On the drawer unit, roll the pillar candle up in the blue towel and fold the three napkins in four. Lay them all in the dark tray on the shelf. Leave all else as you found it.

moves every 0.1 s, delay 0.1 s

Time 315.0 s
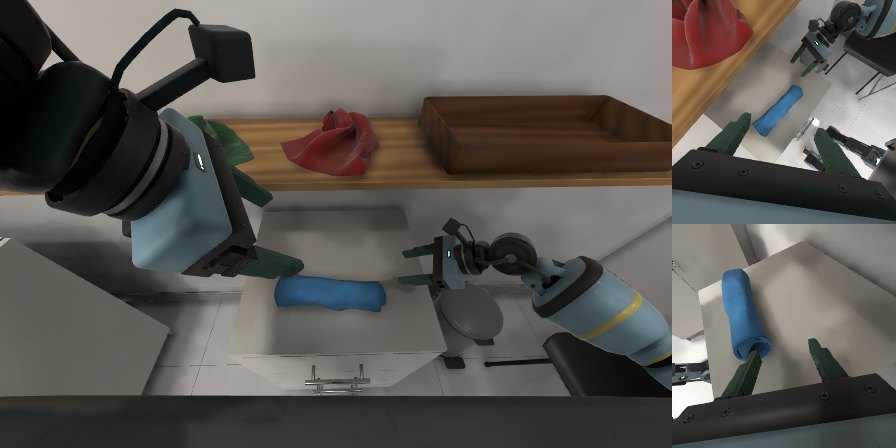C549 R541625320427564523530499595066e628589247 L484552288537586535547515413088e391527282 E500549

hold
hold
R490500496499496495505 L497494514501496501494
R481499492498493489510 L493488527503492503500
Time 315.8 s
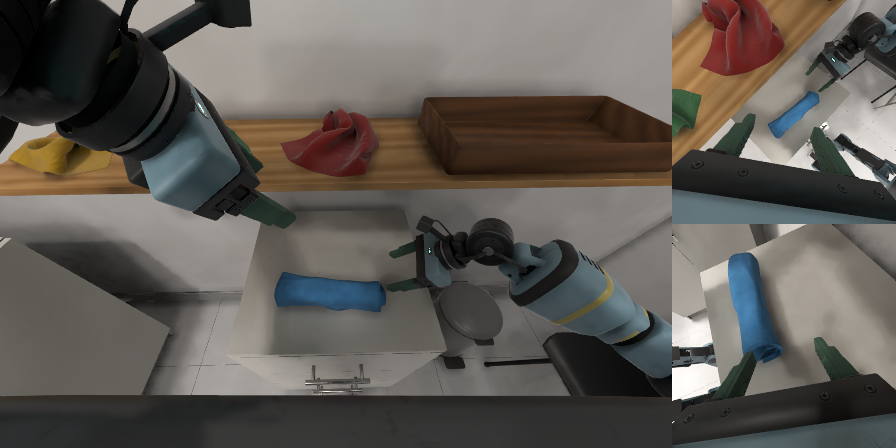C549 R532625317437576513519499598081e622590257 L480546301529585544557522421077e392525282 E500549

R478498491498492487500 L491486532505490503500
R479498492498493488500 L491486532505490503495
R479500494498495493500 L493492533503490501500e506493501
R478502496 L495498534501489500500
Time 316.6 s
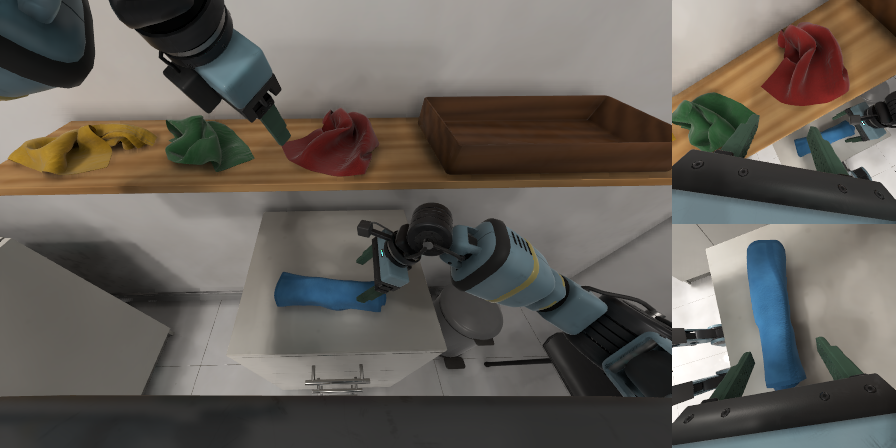C549 R512625311453588502505500600086e602593273 L473539332508583555578529445067e399521286 E500549

R478504496 L496501535500488499500
R479505497 L496502532500489499500
R483510498 L498501520
R488516499 L499500507501498500500
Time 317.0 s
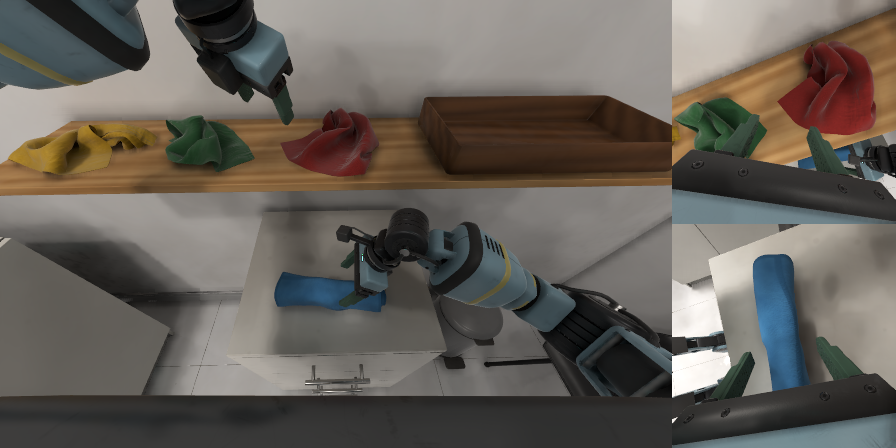C549 R504627310453588502505500600086e597595275 L471540344500583555586528458067e404521288 E500549

R491519499
R490519499
R490519499
R491518499
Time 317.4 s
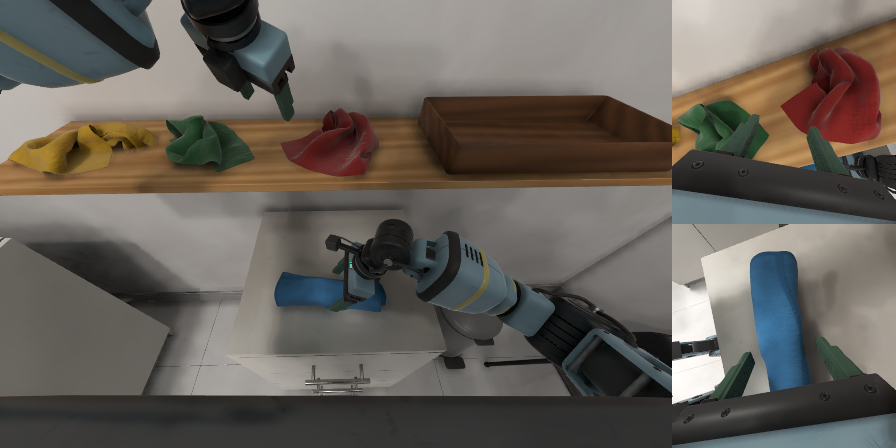C549 R499634309453588502505500600086e593598275 L471540346499583556587528460067e404521289 E500549

R495510500
R499504500
R500500500
hold
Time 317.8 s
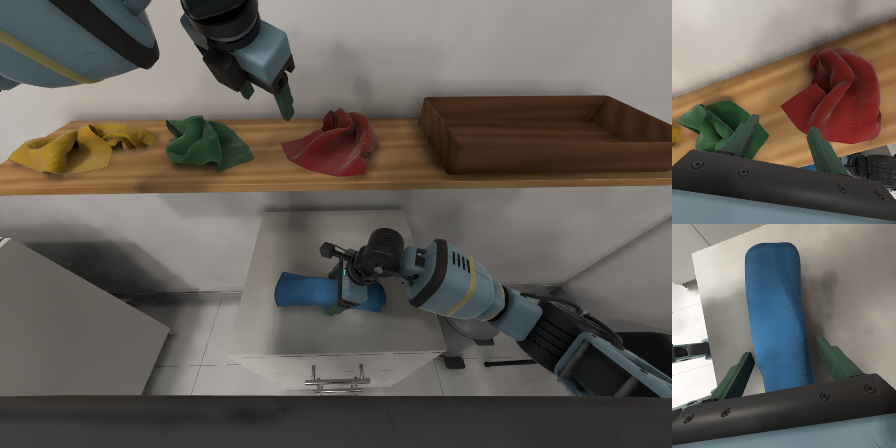C549 R496639309453588502505500600086e591600274 L471540346499583556587528460067e404521289 E500549

R500500500500500500492
hold
R500501499500500500492
hold
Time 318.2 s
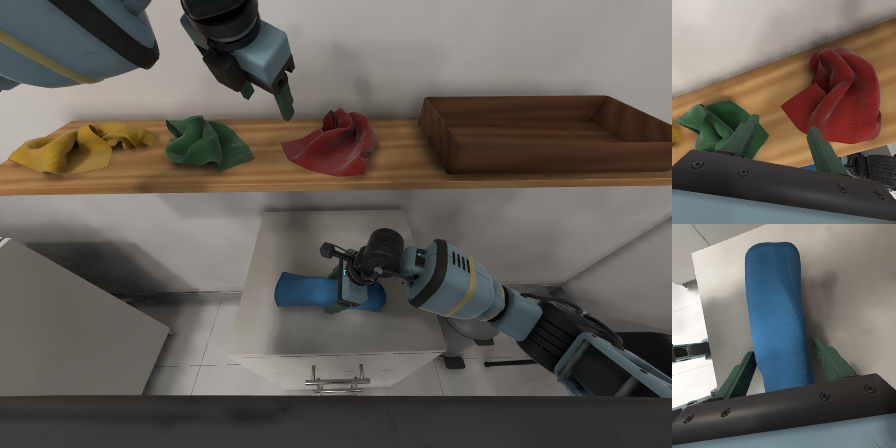C549 R496639309453588502505500600071e591600274 L471540346499583556587528460067e404521289 E500549

R500501498500500500492
R500501499
R500502499500500500492
hold
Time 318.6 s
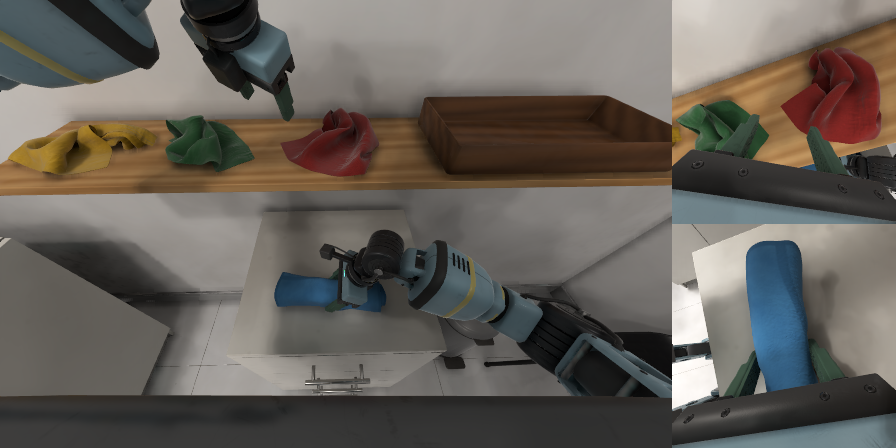C549 R496640308453588502505500600055e591600273 L471540346499583556587528460067e404521289 E500549

R500501499500500500492
hold
R500501499500500499492
hold
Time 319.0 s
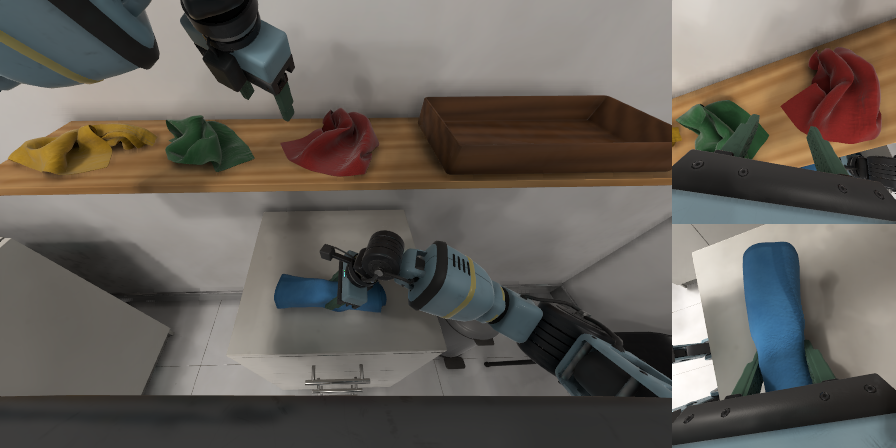C549 R496640308453588503505500600048e591600273 L471540346499583556587528460067e404521289 E500549

hold
hold
R500501500500500500492
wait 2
R503489499
R505478498
R505472499
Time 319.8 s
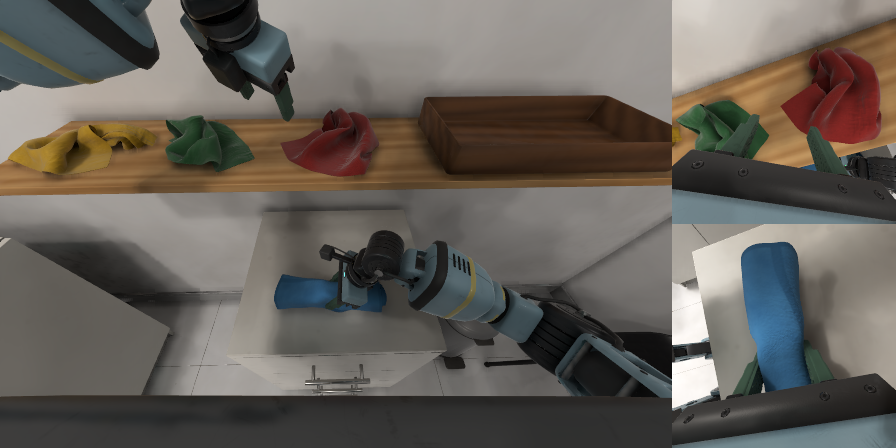C549 R497637308453588503505499600047e592599274 L471540346499583556587528460067e404521289 E500549

R504471498
R504471498
R506471498
R515470498503499500500
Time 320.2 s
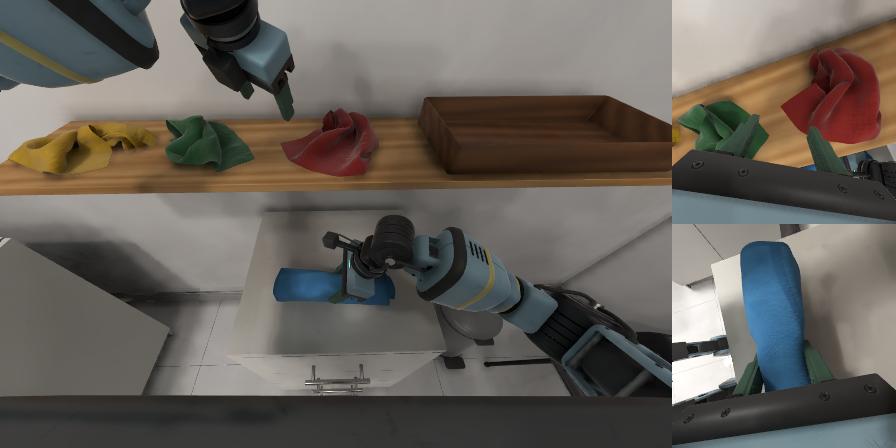C549 R499625307453588503505500600047e594595277 L471540346499583556587528460067e404521289 E500549

R524469497507499500500
R528469496509499500500
R528469496509499500500
R528468497508499500500
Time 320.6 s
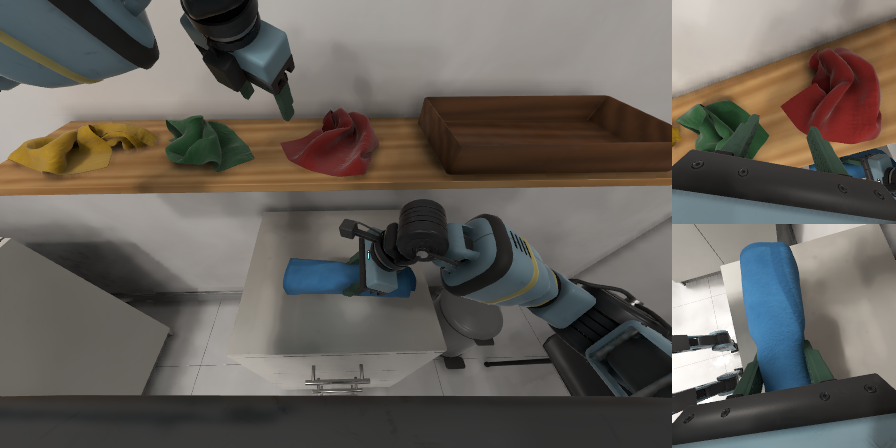C549 R508614306453588509503491600047e602590276 L471540346499583556587528460067e404521289 E500549

R528468497508499500500
R528468497508498499500
R528469497509498499500
R527468497509499500500
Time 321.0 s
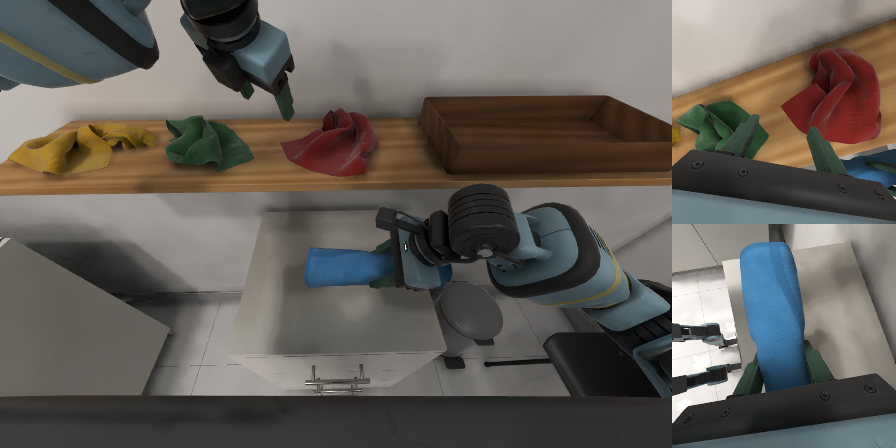C549 R520600305453586519501479598047e613583273 L471540346499583556587528460067e404521289 E500549

R527468496508499500500
R528468496508499500500
R528468497508499500500
R526466500506499500500
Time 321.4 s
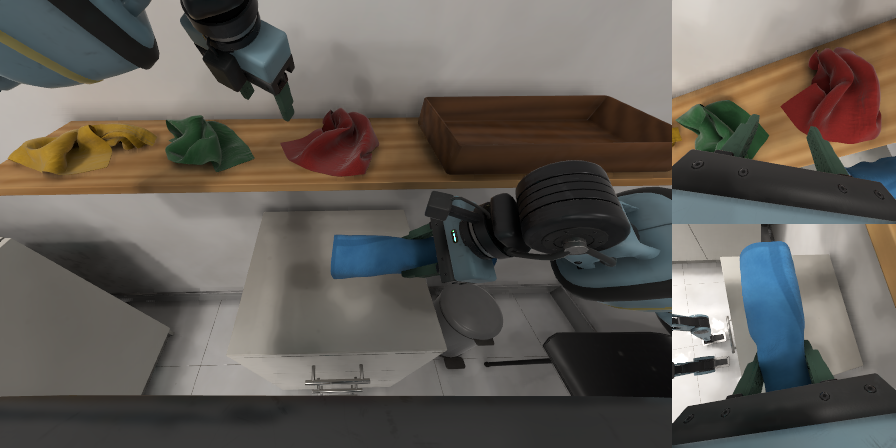C549 R532586303453583529499467594047e624574267 L471540346499583556587528460067e404521289 E500549

R523464503504500500500
R522464504503500500500 L500500500
R523463504503500500500
R523463504503500500500
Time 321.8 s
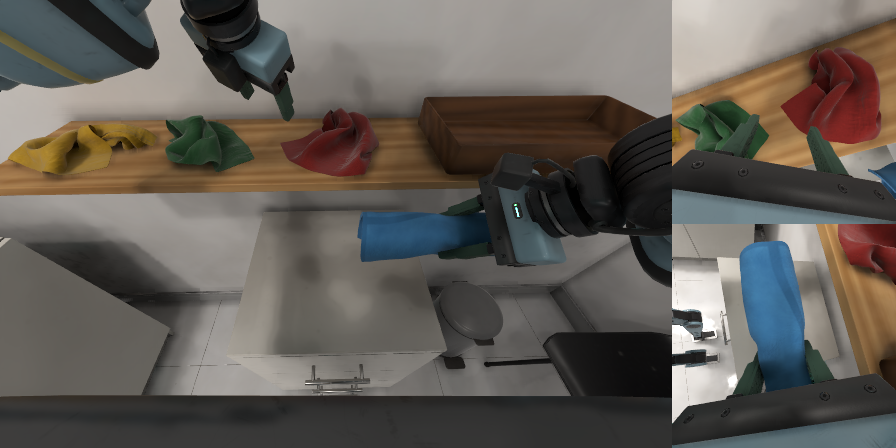C549 R542571304453581535499460592047e631565262 L471540346499583556587528460067e404521289 E500549

R523463503503500500500
R523463504504500500500
R523463504504500500500e508482492
R523463504503500501500 Le500497499
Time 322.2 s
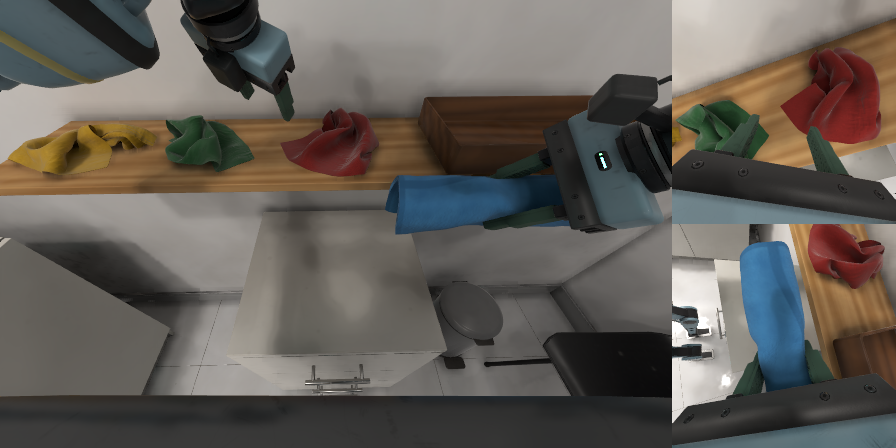C549 R553555306453579539499455589047e635557259 L471540346499583556587528460067e404521289 E500549

R523463504503500501500
R523463504503500500500
R522466506503500500500
R521476517
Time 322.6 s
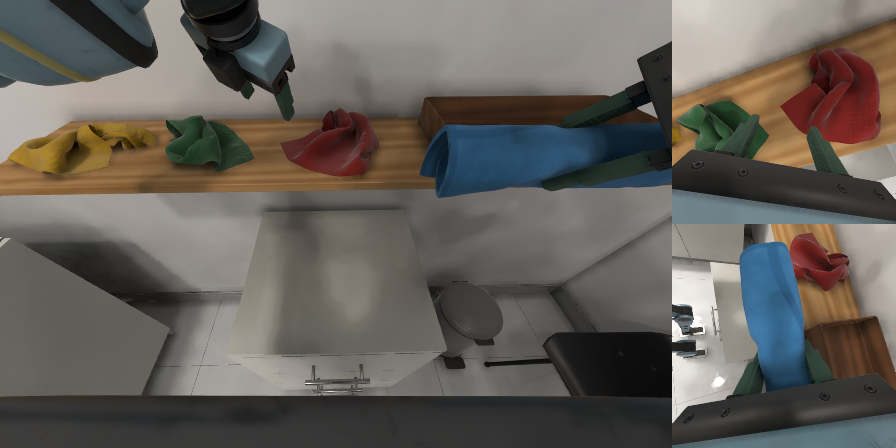C549 R564537308452577543499451587047e637549258 L471540346499583556587528460067e404521288 E500549

R520489529
R520496536
R520497537
R519497536
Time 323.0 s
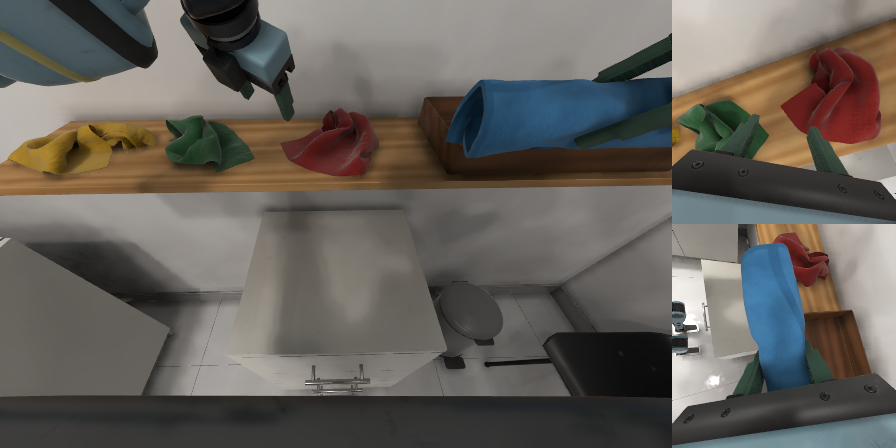C549 R572532318452576543499450587047e635549261 L471540346499583556587528460067e404521288 E500549

R519496535
R519495535
R520496536
R520496536
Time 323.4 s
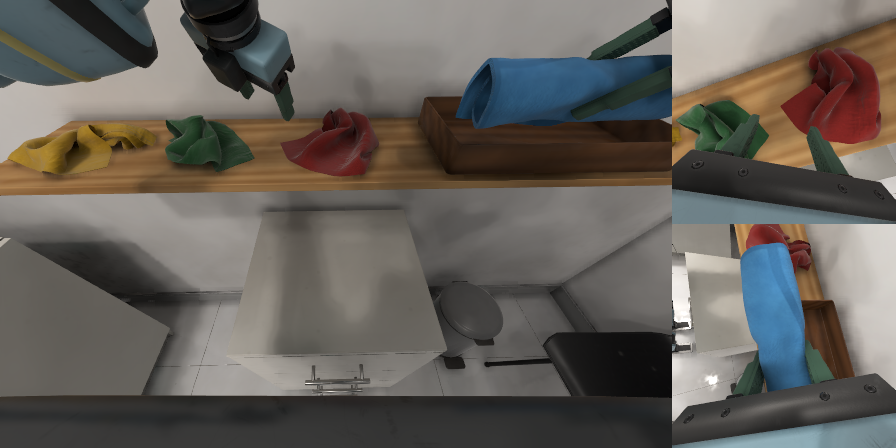C549 R580531334452577543499450587047e630548267 L471540346499583556587528460067e404521288 E500549

R518496533
R511497520
hold
hold
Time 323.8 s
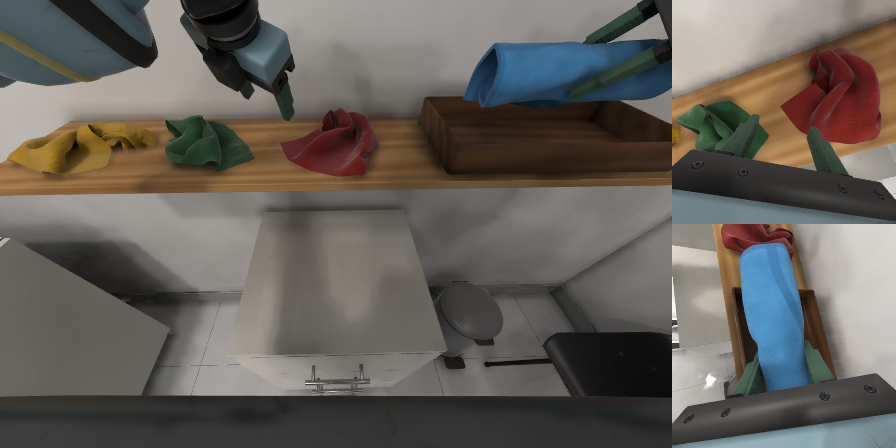C549 R587530347452577543499451587047e625545273 L471540346499583556587528460067e404521288 E500549

hold
hold
R500499500
hold
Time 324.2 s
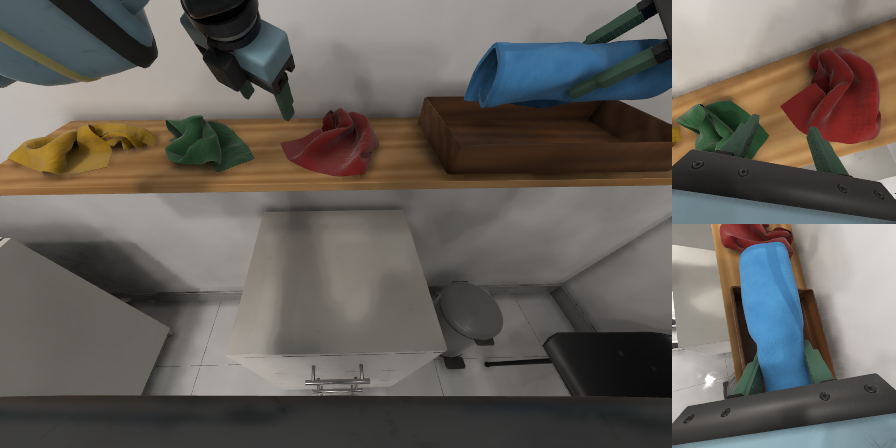C549 R587530347452577543499450587047e626545273 L471540346499583556587528460067e404521288 E500549

hold
hold
hold
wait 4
R503512503494500500500
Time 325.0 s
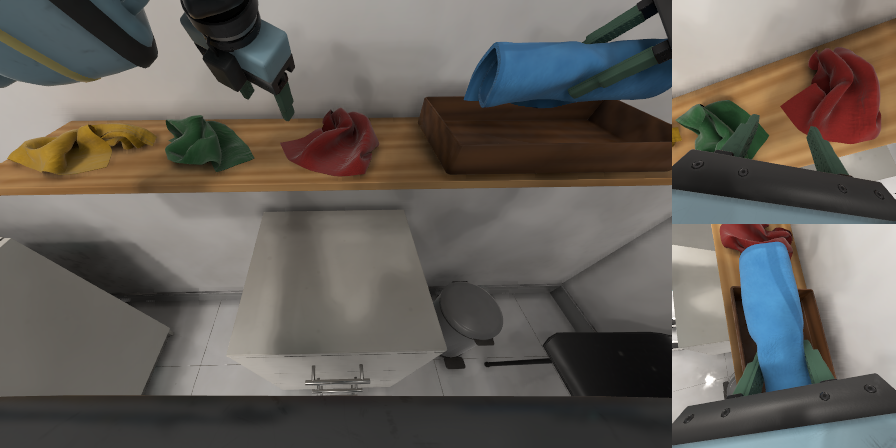C549 R587530347452577543499450587047e626545273 L471540346499583556587528460067e404521288 E500549

R507524505488499500500e497498503
R508530507485498500500e496495504
R508527507486499500500e495493505
R504521510492500500500e495494506
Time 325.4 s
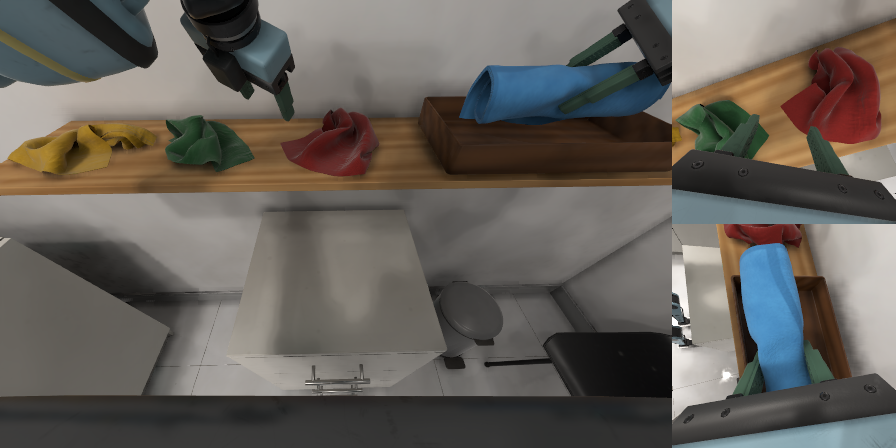C549 R590541349452583528497466594047e624544275 L471540346499583556587528460067e404521288 E500549

R501513514498500500500e494496507
R500510516e492498509
R500510517e491498510
R499509517
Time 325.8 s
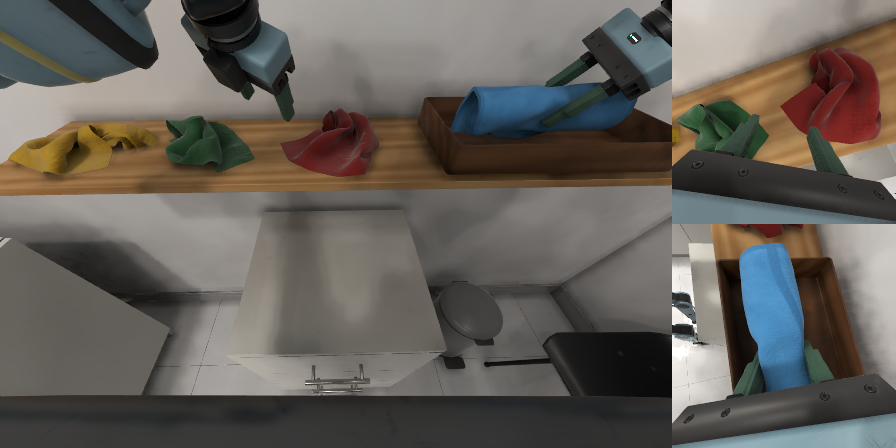C549 R591547355452584524497471596047e621543278 L471540346499583556587528460067e404521288 E500549

R500509516
R500509516
R500509516
R499509517
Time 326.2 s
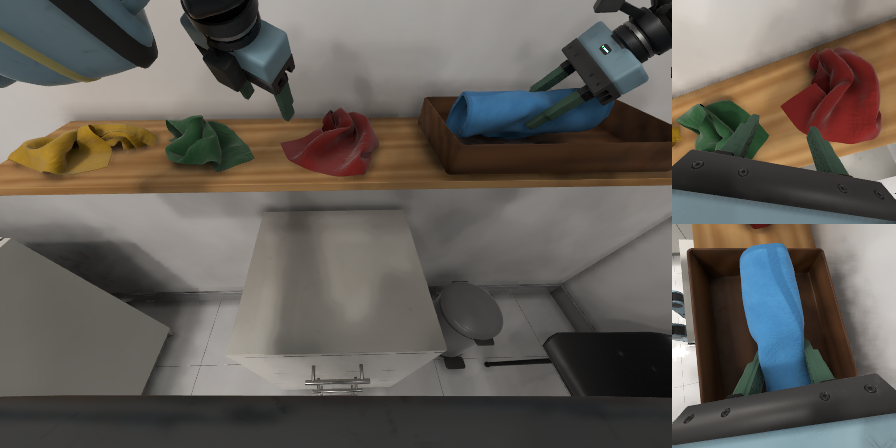C549 R591551362452584525497470595047e617542281 L471540346499583556587528460067e404521288 E500549

R499509516
R500505509
hold
hold
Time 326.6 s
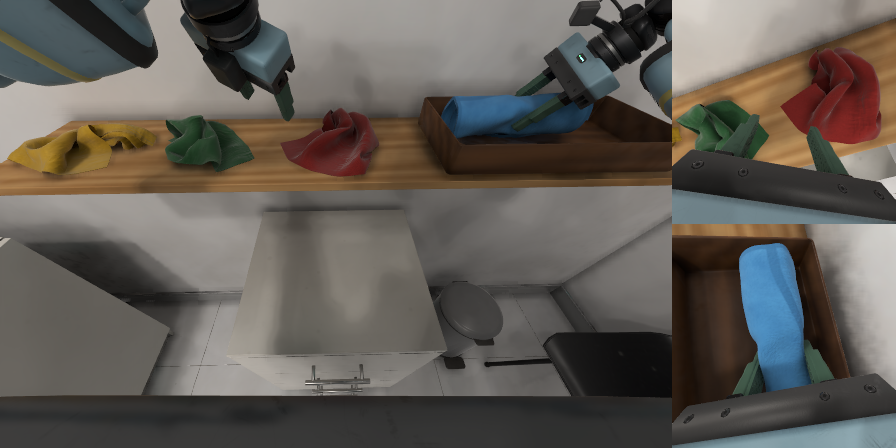C549 R590555368452584525497470595047e612541285 L471540346499583556587528460067e404521288 E500549

hold
R500500500
R500500500499500500500
R500501501498500500500
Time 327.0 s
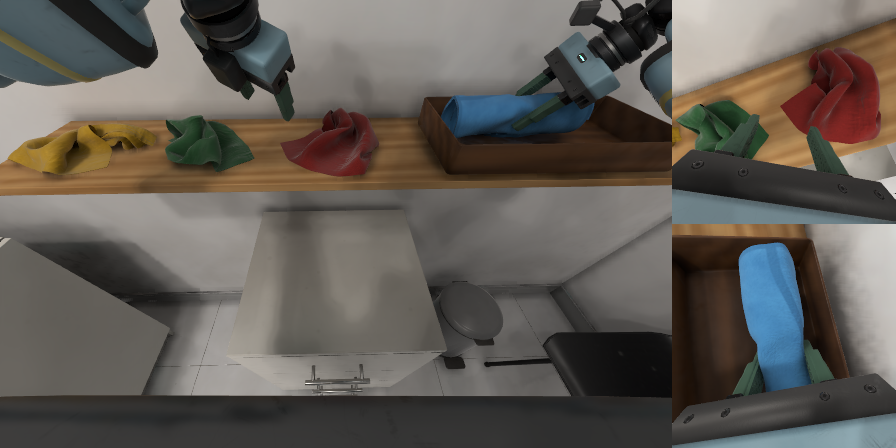C549 R590555368452584525497470595047e612541285 L471540346499583556587528460067e404521288 E500549

R500501502497500500500
R499502503497500500500
R500503503497500500500
R500502502
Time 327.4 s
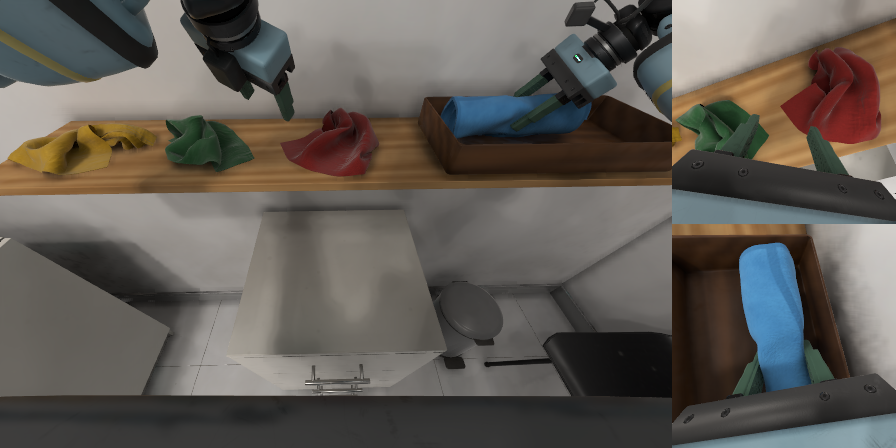C549 R590556369452585521497474597047e609539287 L471540346499583556587528460067e404521288 E500549

hold
hold
hold
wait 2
R500501502499500500500
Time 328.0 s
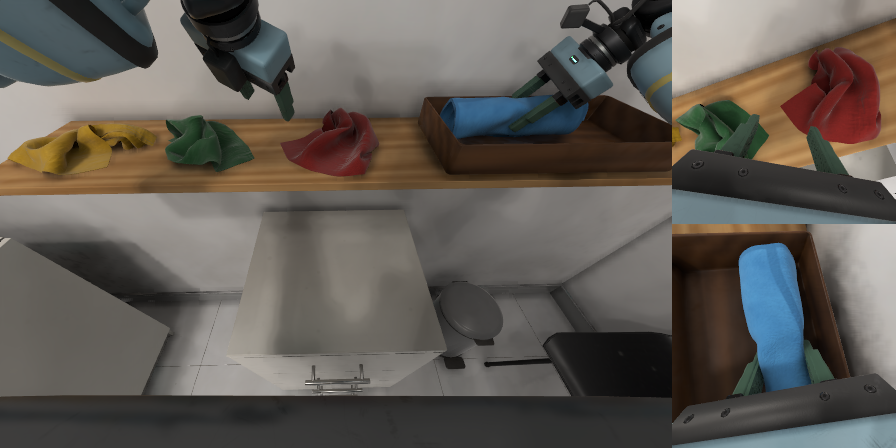C549 R590557369452585520497475597047e608539288 L471540346499583556587528460067e404521288 E500549

R500503504498500500500
hold
R500500501
hold
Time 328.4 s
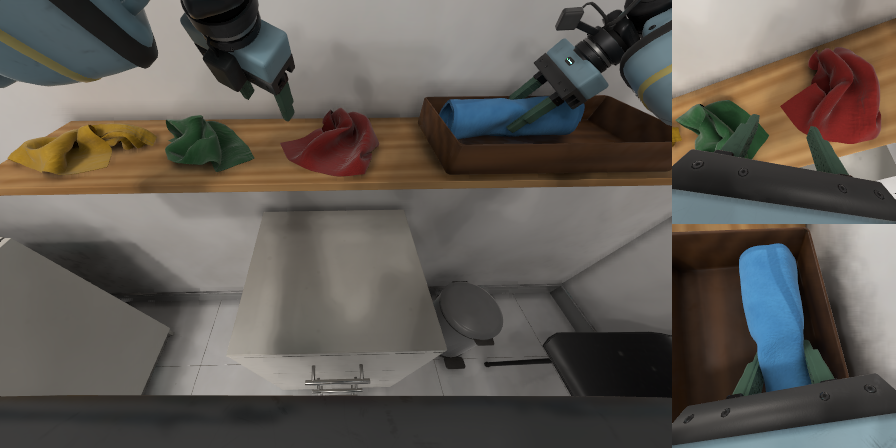C549 R590558371452586519497477597047e605537289 L471540346499583556587528460067e404521288 E500549

hold
hold
R495500500
R490499500
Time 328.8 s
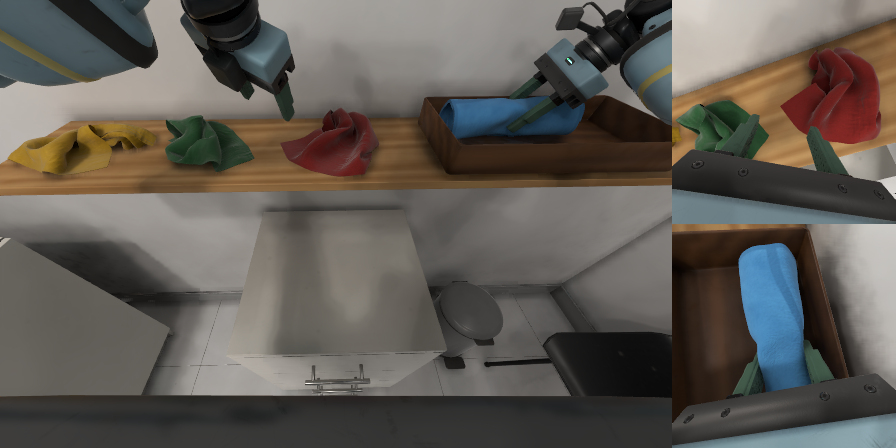C549 R590558371452586519497477597047e605538289 L471540346499583556587528460067e404521288 E500549

R487499499
R488500499500500500527
R493500500
hold
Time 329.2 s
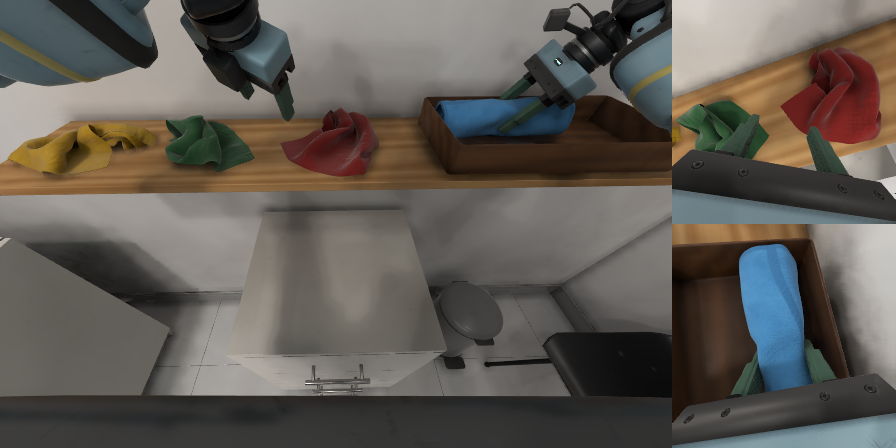C549 R585558371453586519497477597057e606539289 L471540346499583556587528460067e404521288 E500549

hold
R500500500500500500503
R500497500505500500500
R500494499509500500503
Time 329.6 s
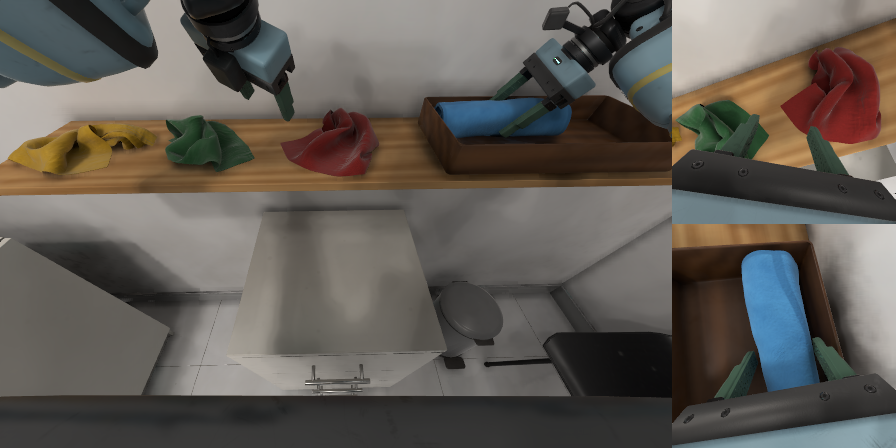C549 R585557371452586519497476597077e606539289 L471540346499583556587528460067e404521288 E500549

R501492498511500501500
R500491498512500501504
R500492499512500500500
R500492499511500500492
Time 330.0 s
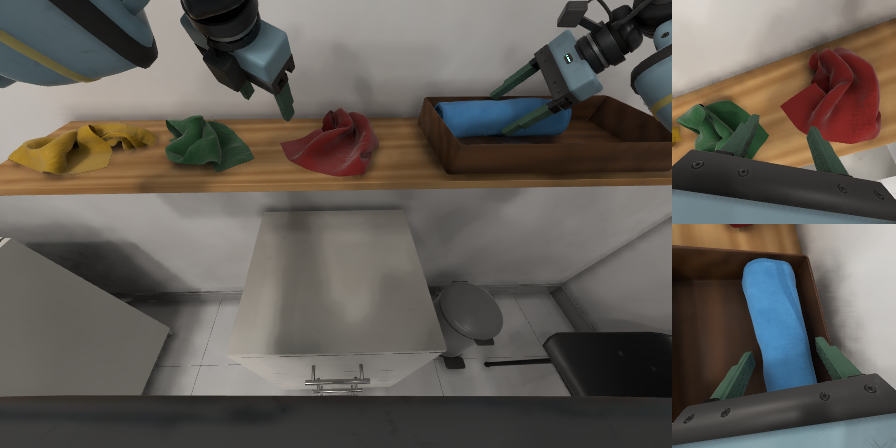C549 R585553370452580536497458591084e615545283 L471540346499583556587528460067e404521288 E500549

R500495500513500501500
R500498500514500501500
R501499500515500501492
R500498501514500501500
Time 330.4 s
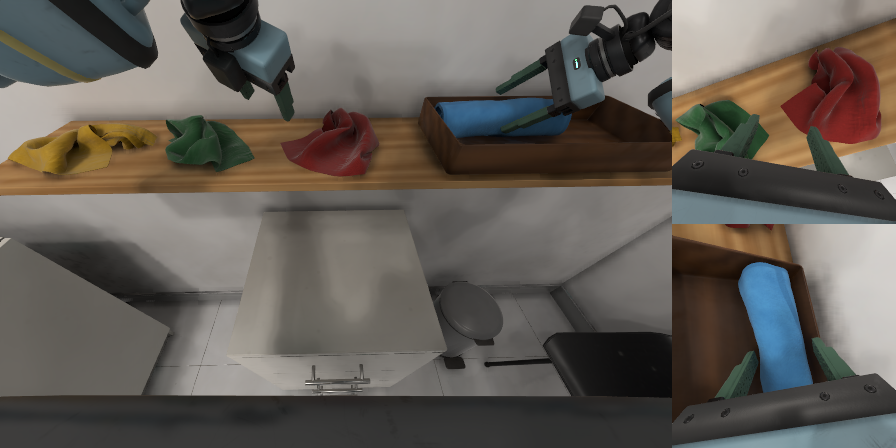C549 R585552370452572549497443582069e621549278 L471540346499583556587528460067e404521288 E500549

R500499505509500501500
R500500508503500500500
R499500510
R499500510
